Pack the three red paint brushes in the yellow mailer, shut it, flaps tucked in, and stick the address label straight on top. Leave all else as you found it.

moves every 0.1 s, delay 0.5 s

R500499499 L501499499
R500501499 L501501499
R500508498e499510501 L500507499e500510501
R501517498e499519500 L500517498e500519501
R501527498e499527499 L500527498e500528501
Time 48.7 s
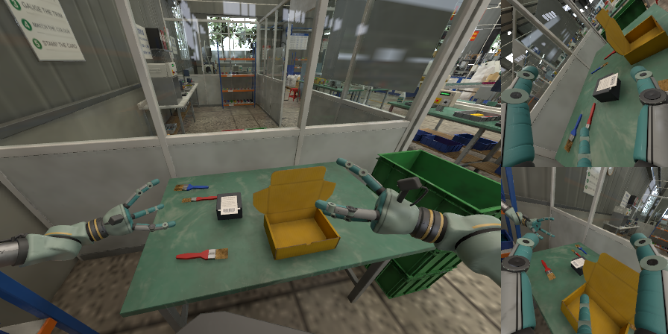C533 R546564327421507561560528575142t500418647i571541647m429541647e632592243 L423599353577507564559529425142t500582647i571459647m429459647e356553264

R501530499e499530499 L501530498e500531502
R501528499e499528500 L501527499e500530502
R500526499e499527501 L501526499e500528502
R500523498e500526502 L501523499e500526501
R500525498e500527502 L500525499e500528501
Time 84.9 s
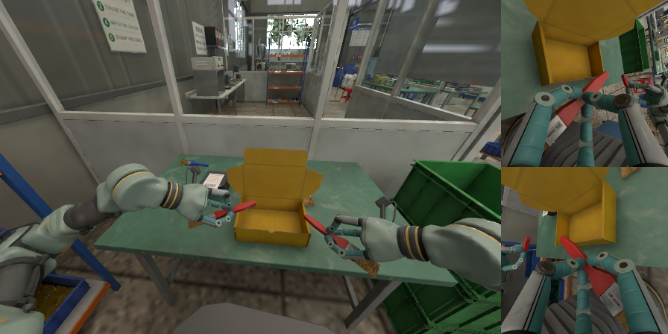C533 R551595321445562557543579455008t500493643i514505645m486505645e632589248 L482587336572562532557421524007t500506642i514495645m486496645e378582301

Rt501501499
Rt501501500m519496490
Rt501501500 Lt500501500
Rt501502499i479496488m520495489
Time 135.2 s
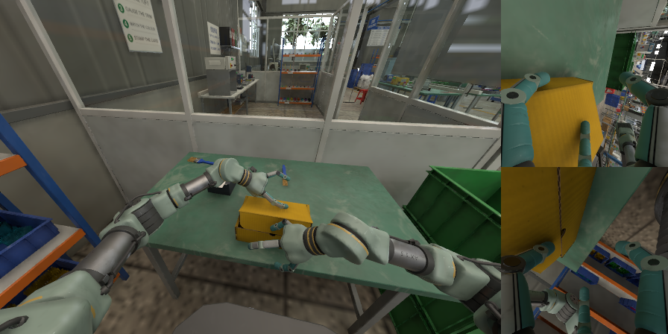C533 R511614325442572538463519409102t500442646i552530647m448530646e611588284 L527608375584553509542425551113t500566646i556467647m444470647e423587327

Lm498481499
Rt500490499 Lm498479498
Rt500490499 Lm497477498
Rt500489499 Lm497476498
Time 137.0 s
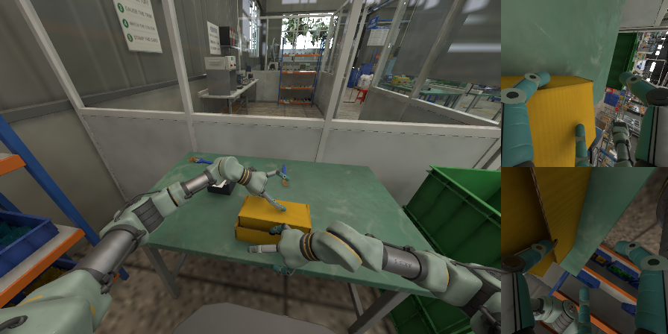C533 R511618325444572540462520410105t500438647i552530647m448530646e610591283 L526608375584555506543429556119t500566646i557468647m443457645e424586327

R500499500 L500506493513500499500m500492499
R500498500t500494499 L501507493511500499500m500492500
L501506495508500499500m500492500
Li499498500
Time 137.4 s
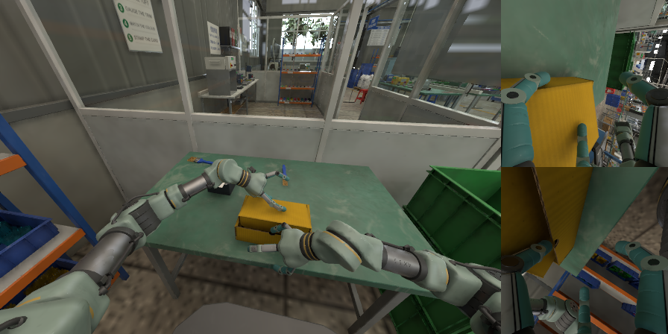C533 R511618326444572540461520410105t500438646i552530647m448530646e610591283 L526607374585552509542424550117t500566646i557468647m443462646e421587326

Rt500493500 Lm500491499
Rt500492500
hold
Li499497500
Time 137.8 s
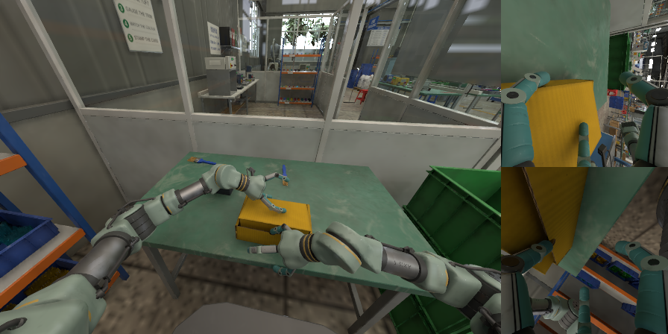C533 R511619325444572541461520410104t500439646i552530647m448530646e610591283 L526608373586549515540418540116t500566646i557468647m443466646e419590324

R500496501
R500495499500499500500t500491499
R500492495498498501500 L502504498502500501500i498497499m500491499
R502485488495495503500 L502505499503500501500
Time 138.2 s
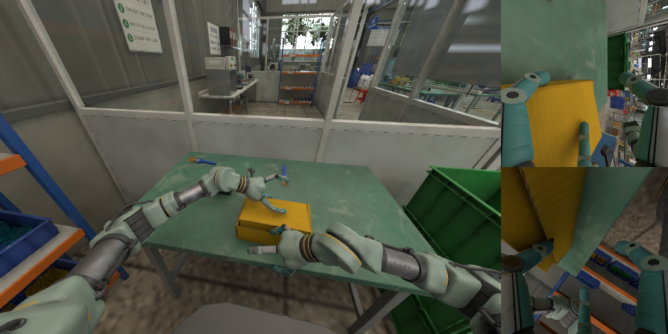C533 R511619325444572541461520410103t500441647i552530647m448530646e610591283 L526608373586547517539416537115t500566646i557468647m443467647e418591324

R506476482492493505500 L503505499506500500500
R519464479492492505500 L502505499510500499500i499496500
R532454478492492504500t500499500 L502505497515500497500m502494500
R546452480495494503500t500506500 L500505495518500496500e495521487
R554456483t500507500 L499505493518500496500m504498500
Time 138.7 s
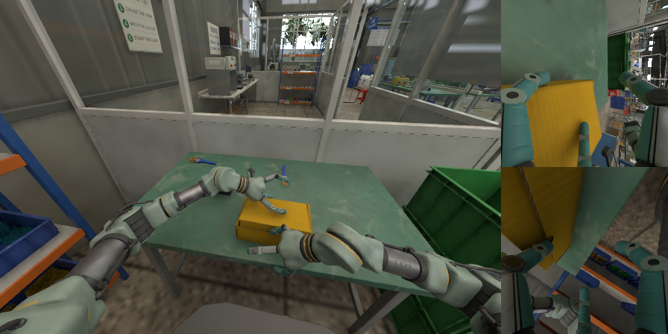C533 R511618324443572539462519409104t500439647i552530647m448530646e610591283 L526608373586548517539416537115t500566646i557468646m443466646e418591323

R558467486500499501500 L499505494515500496500i500500501m505499501
R558476490502502500500 L500505496512500498500i501501501m505498501
R548486493502503499500 L501503499i501502500m505496501
R535491496 L502498502505499500500i500502500
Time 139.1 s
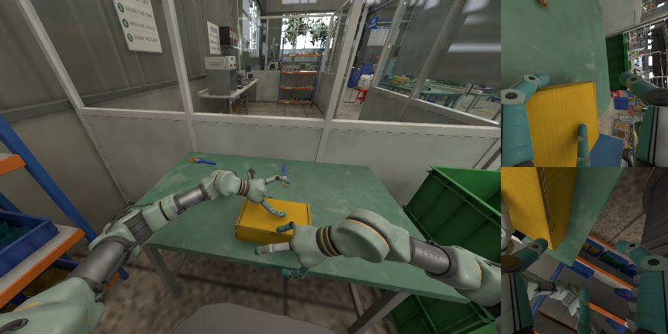C533 R515610318437572529468510406109t500432646i552530647m448530646e616585280 L526609373587545520539413530119t500566646i556466646m441462646e417593322

R519495498501501499500 L501489505m504491500
L499480508i500501500m504490500
L493469509
L487463507m501498500
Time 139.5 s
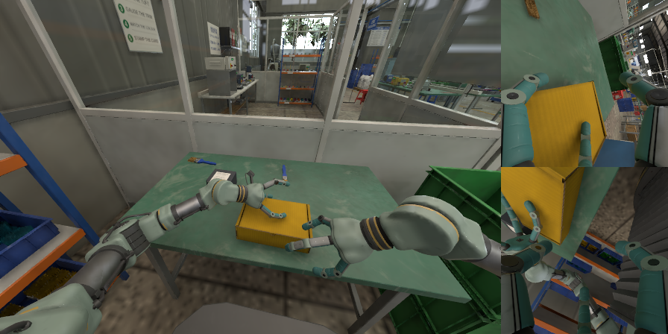C533 R535597314436572528469509405105t500439646i552530647m448530646e629575266 L526610372589537526534407514116t500566646i557465647m442470647e415598319

L486465504m498504500
L488474501m497506500
L494485500
R500499499
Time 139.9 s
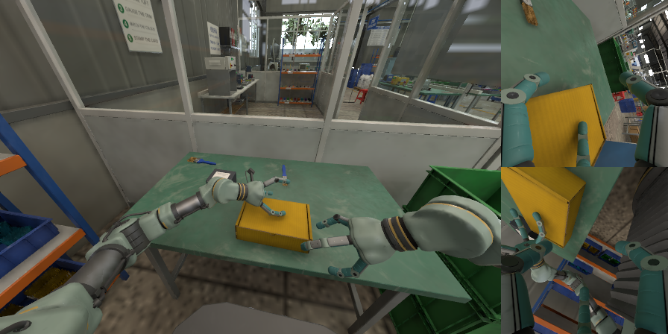C533 R542596313437572529468510406105t500439646i552530647m448530646e634572257 L526607373589537528535407512116t500566646i557467647m446462647e415598319

hold
hold
hold
hold
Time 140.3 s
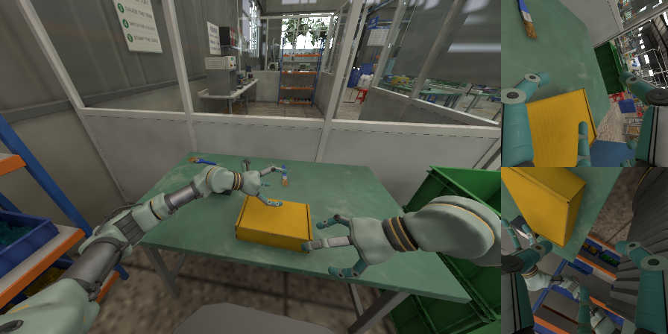C533 R542596313437572529468510406105t500439646i552530647m448530646e634572257 L522597375589536528535407512115t500566646i557467647m444466647e412592321

hold
L499499499
L498499499
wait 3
B500499501
B499493506
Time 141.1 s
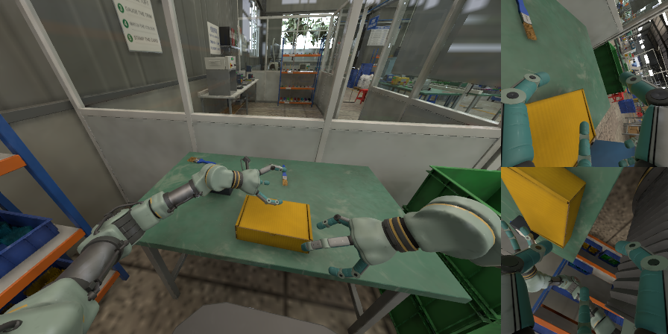C533 R542596313437572529468510406105t500439646i552530647m448530646e634572257 L522596375589536528534407511115t500566646i557467647m444467647e412591321

B497480515
B495465527
B493451538
B492442545
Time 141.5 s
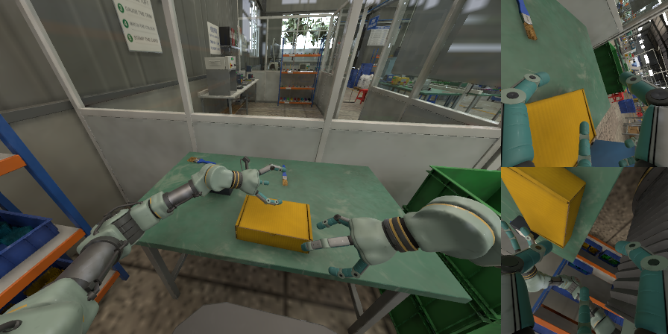C533 R542596313437572529468510406105t500439646i552530647m448530646e634572257 L521596375589536528534407511115t500566646i557467647m444467647e412591321

B492436549
B493435550
B493438548
B493446543
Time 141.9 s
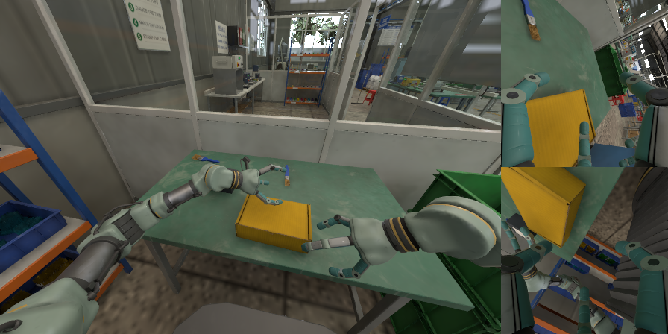C533 R543595312438572529468510406105t500439646i552530647m448530646e634572255 L522596375589536528534407512115t500566646i557467647m444467647e413591322

B494457534
B496470524
B498485512
hold
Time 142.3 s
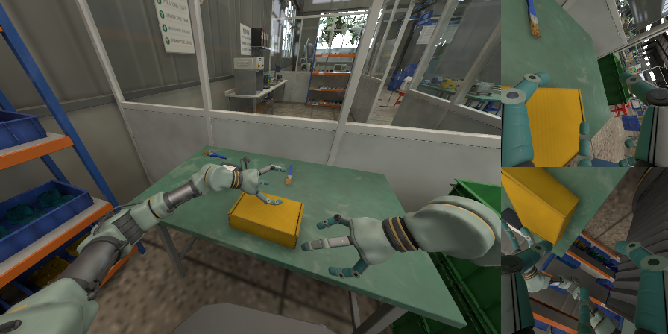C533 R542596313437572529468510406105t500439646i552530647m448530646e631572256 L521596376589536529535407511115t500566646i557467647m444467647e410591324

hold
hold
hold
hold
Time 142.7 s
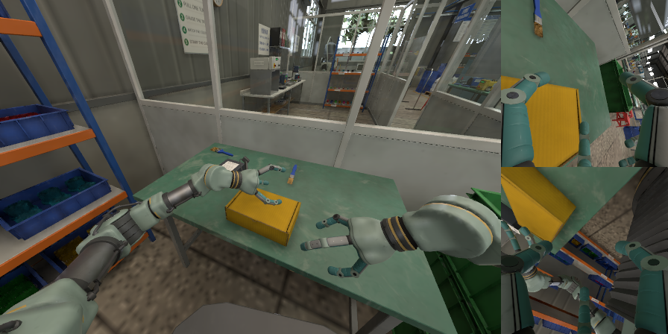C533 R541596313437572529468510406105t500439646i552530647m448530646e631572258 L520596376589537529535407511115t500566646i557467647m444467647e409591322

hold
hold
hold
hold
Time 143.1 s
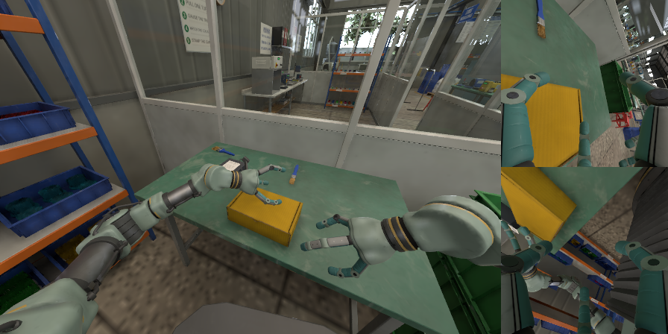C533 R542596312437572529468510406105t500439646i552530647m448530646e635572257 L521596375589536528534407512115t500566646i557467647m444467647e412591320

hold
hold
L495498502500498500500t500497500i498501500m501501500
L488497506500496501500t500489500i491505500m509505500
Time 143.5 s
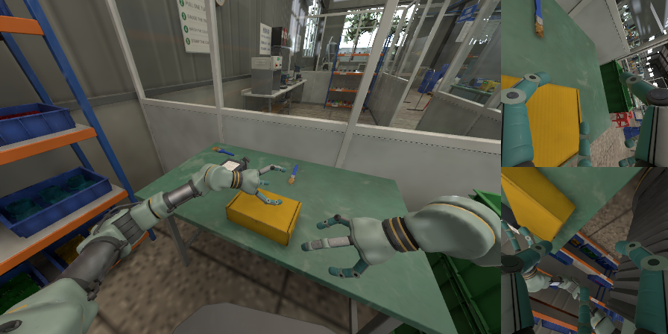C533 R542596313437572529468510406105t500439646i552530647m448530646e634572257 L521596375589536528535407511115t500566646i557467647m444467647e411591321

L474496515499492502500t500488500i490506500m510506500
L462495523499489503500t500491500i490506500m510506500
L451497530498486503500t500495500i490506500m510506500
L444500534498483504500t500497500i490506500m510506500
L442506535498482504500t500495500i490506500m510506500
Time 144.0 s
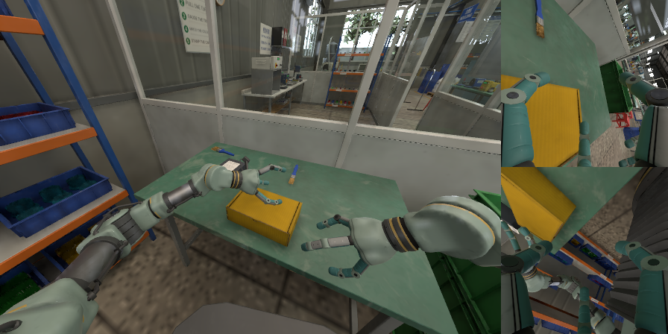C533 R542596313437572529468510406105t500439646i552530647m448530646e634572257 L521596376588536529534407512113t500564646i556468647m444468647e411591321

L441511536498481504500t500493500i490506500m510506500
L442516536498482504500t500489500i491505500m509505500
L442518536498482504500t500488500i495503500m505503500
L443519536497482504500t500492500i499501499m501501499
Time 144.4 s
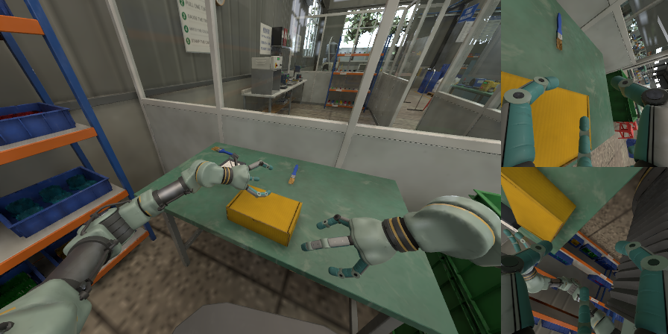C533 R542596313437572529468510406105t500439646i552530647m448530646e634572257 L511595382584539537535408516088t500553646i545474647m456474647e406589320

L443521536497481503500t500497499i494504498m507504498
L445525535497481503500t500497500i498501500m501501500
L447529533497481503500t500498500i498501500m502501500
L451531530497482503500t500494499i495503499m505503499
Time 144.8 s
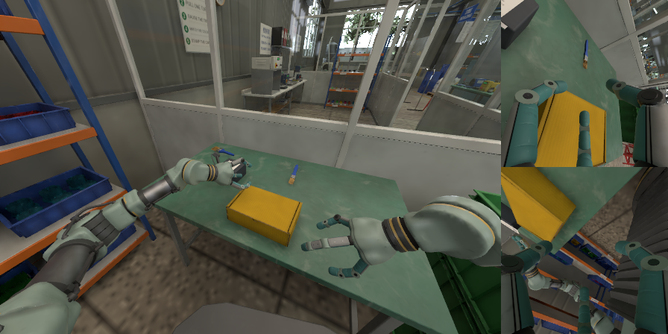C533 R542596313437572529468510406105t500439646i552530647m448530646e634572257 L492599395573544552535410526065t500545646i533481647m467481647e399587316

L457531527497484503500t500500501i499500500m501500500
L467526521498487502500t500499501i502499501m498499501
L477518514498491502500
L487509507
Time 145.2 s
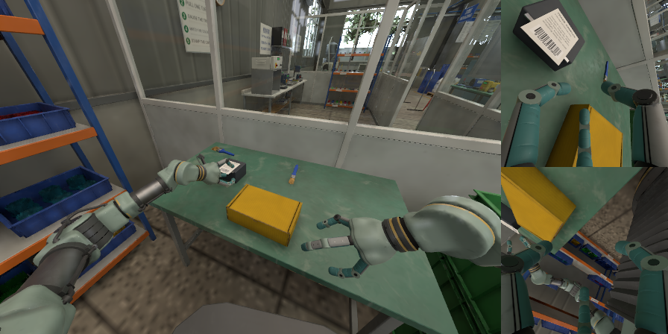C533 R542596313437572529468510406105t500439646i552530647m448530646e634572257 L472607408558549565532413537052t500536646i528484646m472484646e396587314

hold
hold
hold
hold
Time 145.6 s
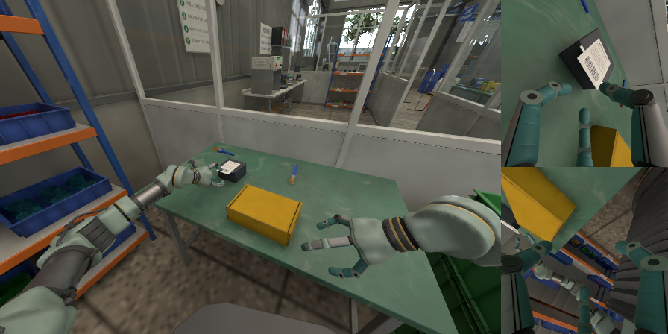C533 R542596313437572529468510406105t500439646i552530647m448530646e634572257 L459616417546552572528415544048t500535647i527484646m473485646e396590313

hold
L501498499
L501497499
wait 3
R500499503502499499500t500503500i497499499m504498500 L502499501t500495500i496502500m504502500
R500499508503497498500t500511500i491495499m511494500 L505499505t500494500m505503500
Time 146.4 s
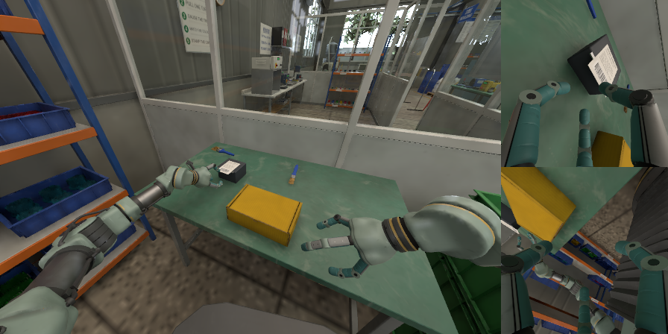C533 R542596313437572529468510406105t500439646i552530647m448530646e634572257 L455619419542553573526415546051t500534647i529483647m471483647e397590313

R499499517507495497500t500511501i490494500 L509499511t500494500i495503500m505503500
R499498526510492496500t500509500i489494500m511494500 L513499517t500494500i495503500m505503500
R499498535514490494500t500505500i489494500m511494500 L515500522t500494500i495503500m505503500
R498498541517488493500t500504500i490494500m510494500 L515499523t500494500i495503500m505503500
R498498544518487492500t500509500i490494500m510494500 L512499519t500494500i495503500m505503500
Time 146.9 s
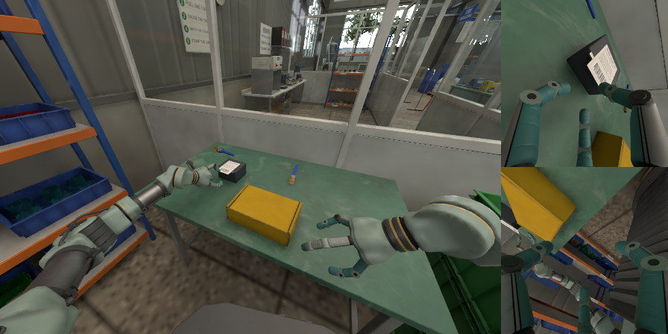C533 R542596313437572530468511406101t500441646i550529647m450529646e634572257 L456619419542553573526415546047t500531647i528484647m473484647e397590313

R498498545518487491500t500512500i490494500m510494500 L508498513t500494500i495503500m505503500
R498497545518487491500t500512500i490494500m510494500 L504498506t500494500i495503500m505503500
R498497545518487491500t500512500i491495500m509495500 L502497502t500494500i495503500m505503500
R499498546518487490500t500512500i496497500m504497500 Lt500499500i495503500m505503500
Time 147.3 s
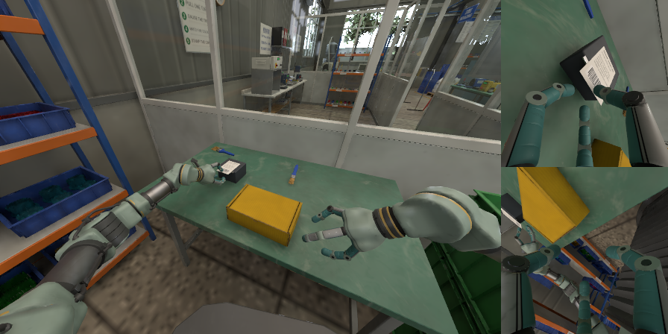C533 R542595322438572532478523405073t500452646i537522646m463521646e632573261 L460619425542553573526415546033t500523647i522487647m479488647e403590317

R499498546518488490500t500502500m501499500 L500498499i495503500m505503500
R499498545518488489500t500504499i493496498m507496498 Lt500502499i495503499m506503499
R498498545517488489500t500503500i498499500m502499500 L500498499i495503499m506503499
R498498545517487489500t500505499i495498498m505497498 L500497498i495503500m505503500
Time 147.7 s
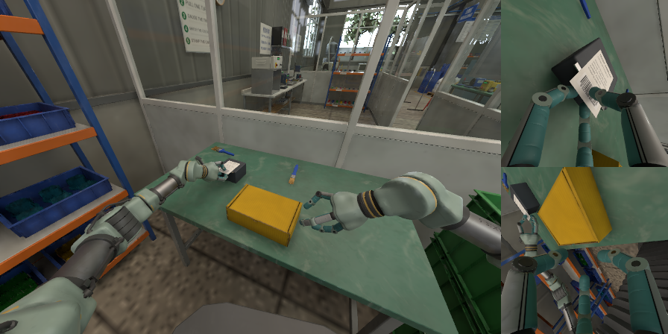C533 R541595337440571537495543410046t500465646i525515647m475515647e628572269 L462619429542553573526415546019t500516647i516491647m484491647e410588321

R498498545517488489500t500510497i490494495m510494495 Li496502500m504503500
R499498545517488489500t500501500i499500500m501500500 L500497498i496502500m504502500
R499497544517488488500i505503502m495503502 Lt500498499i497502498m504502498
R499497541516489489500t500496502 L500497499t500493497i491505494m510505494
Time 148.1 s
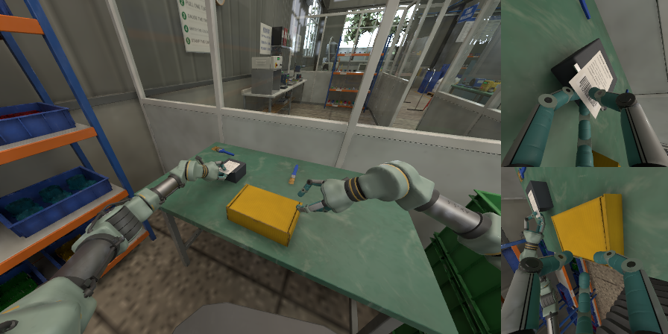C533 R541595350442570542511557419036t500471646i521512646m479512646e623571277 L463619430542553573526415546011t500516647i511494647m490494647e410588321

R499497537514490489500i504502502 Lt500496500i496501499m503501499
R499498528511492492500 L500497498t500502501i498499500m502500499
R499498520508495494500 L500497498t500498499i493502496m508503496
R500499510505497497500 L501496498i492503495
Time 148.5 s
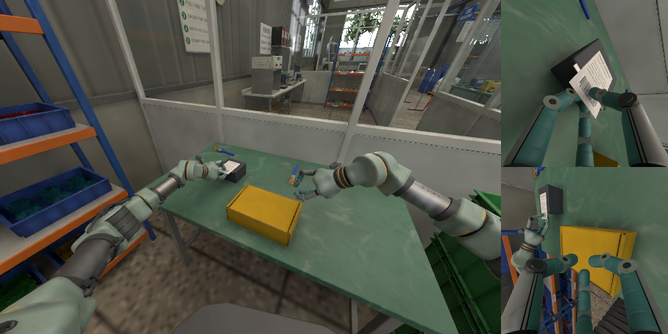C533 R541595367444569547531570435021t500479645i515509644m485509644e617570284 L463619430542553573526415546005t500517646i507496647m494497648e410588321

L501495499t500495498i490504495m511505494
L501491499i492503496m509504495
L501488500
L502481501i491503495m510504494
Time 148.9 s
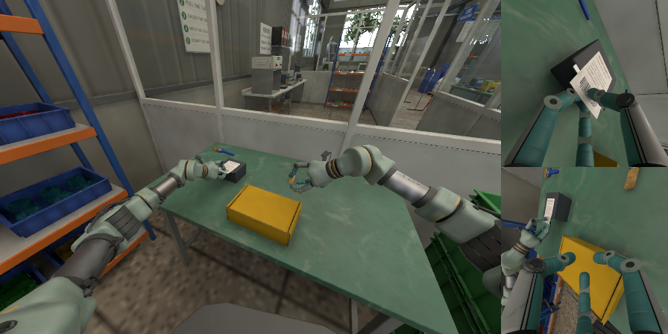C533 R540594379446568551546574450032t500476646i521512647m479512646e611568290 L462618430542553573526415546003t500515646i507497647m494498647e410588321

L502474501t500495498i490504495m511504494
L501464500i489504494m512505493
L500457497t500494497i488505493m514505492
L499450490t500493496i486505492m515506491
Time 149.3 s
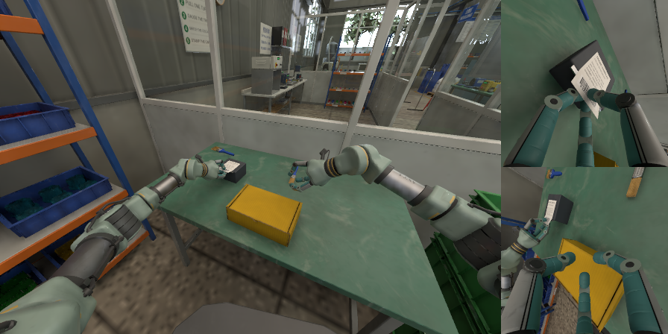C533 R540594381447567552548574454032t500476646i521512647m479512646e609568292 L463617430542553573526415546001t500513645i506499646m495499647e410587321

L501448483500501500500t500492496i485506491
L516453472499504500500m516507490
L532463464498506501500t500491496i484507490m517508489
L547473458497508502500t500491495i483507489m518508488
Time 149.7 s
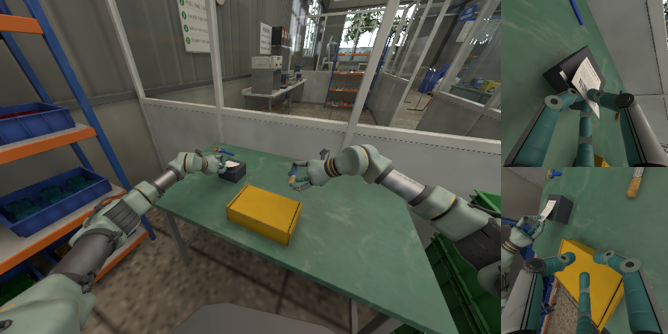C533 R540594381447567552548574453032t500476646i521512647m479512646e609568291 L463609431542553573526415546000t500513645i506499646m495500646e410584322

L554479456497508502500t500490495i482508488m519509487
L557481456497509502500t500489494i481508487m520509486
L557482455497509502500
L556482455497509502500
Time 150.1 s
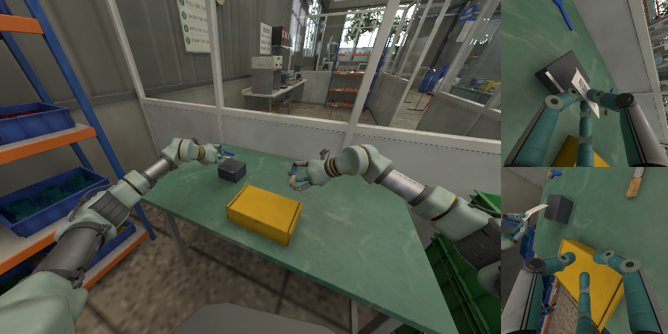C533 R540594381447567552548574453032t500476646i521512647m479512646e609568292 L465594425544553572527415546000t500512645i506499646m495500646e405577322

L556482455497509502500
L554482458498508502500
L549483462498508502500
L538487470498506502500
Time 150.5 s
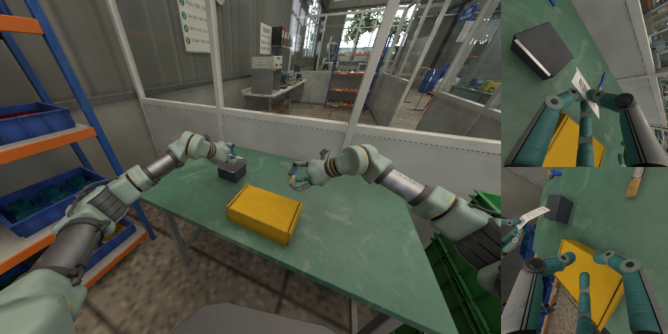C533 R540594381447567552548574453032t500476646i521512647m479512646e609568292 L479588413548556567532417546000t500512645i506500646m495500646e405573323

L527491478
L514495487499502501500
R499498499 L507497493
L501497497500501500500
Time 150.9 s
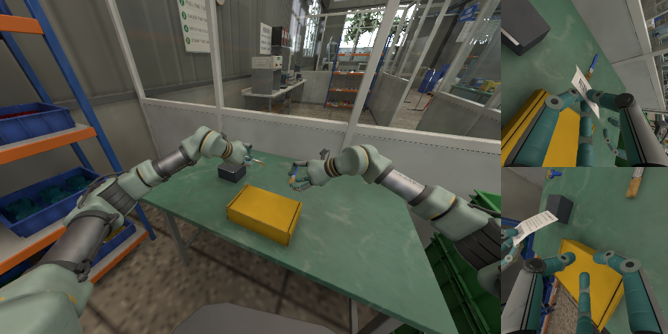C533 R540594381447567552548574453032t500476646i521512647m479512646e609568292 L497583399553559561539420545000t500512645i506500646m495500646e410570327

L500498499
hold
hold
B499497503
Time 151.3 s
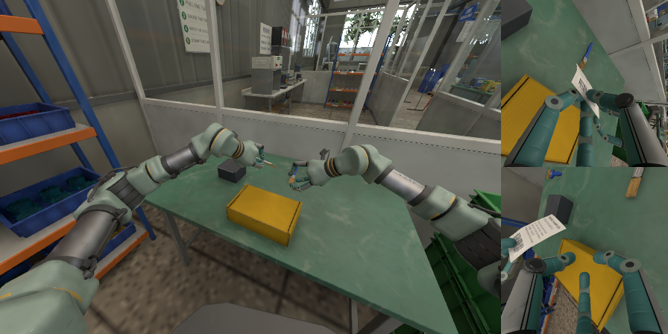C533 R540594381447567552548574453032t500476646i521512647m479512646e609568292 L508580391555562557543421544000t500512645i506500646m495500646e415567329

B495488510
B489474522
B484460533
B480449541
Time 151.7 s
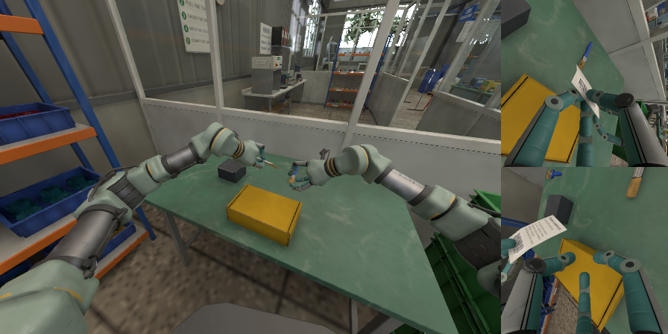C533 R540594381447567552548574453032t500476646i521512647m479512646e609568292 L508579391555562556543421544000t500512645i506500646m495500646e416567329

B478442546
B477439549
B478440549
B480446545
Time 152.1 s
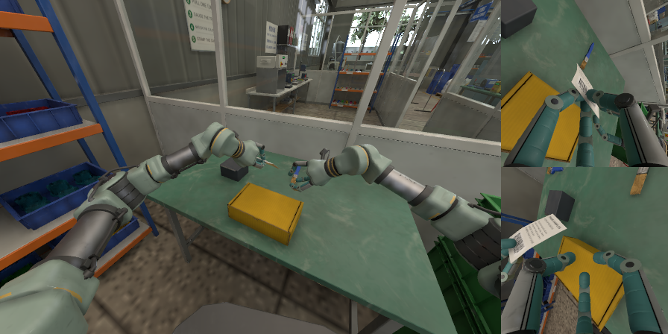C533 R541595380447567552548574453032t500476646i521512647m479512646e610567290 L509580390555562556542421545000t500512645i506500646m495500646e417567330

B483455537
B487468527
B492482515
hold
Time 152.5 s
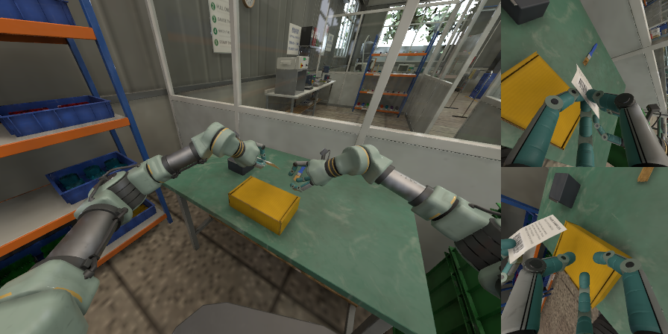C533 R540594381447567552548575454032t500476646i521512647m479512646e607568292 L508579391555562556543421544000t500512645i506500646m495500646e415567333

hold
hold
hold
hold
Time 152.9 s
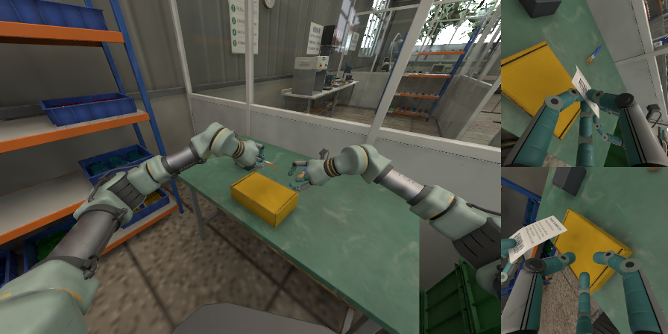C533 R540594382446567552548575454032t500476646i521512647m479512646e607568293 L508579391555562556543421544000t500512645i506500646m495500646e414567331

hold
hold
hold
hold
